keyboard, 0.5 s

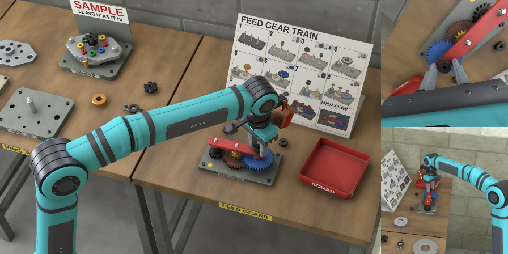R 79 1468 1131, -1 100 0, -60 -1 80, 35. Camera 1565, -6 77 64, 100 8 0

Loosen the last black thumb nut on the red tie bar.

> a1 f1 e60
